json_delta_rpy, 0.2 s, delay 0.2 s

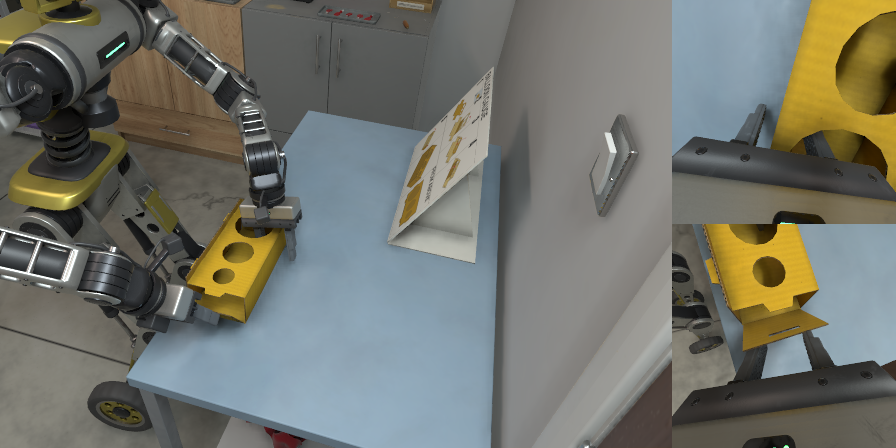R 371 -370 860, 35 43 -83, 93 -23 28, 50. L 459 -155 820, 18 -19 -97, -98 8 -19, 49. Base. Camera 637 -872 1537, -7 76 -65, 99 14 6

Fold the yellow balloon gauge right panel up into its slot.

{"right": {"position": {"x": 1.6, "y": 9.0, "z": 0.4}, "rotation": {"roll": 0.1, "pitch": -0.3, "yaw": 1.4}}, "left": {"grip": 0.46}}
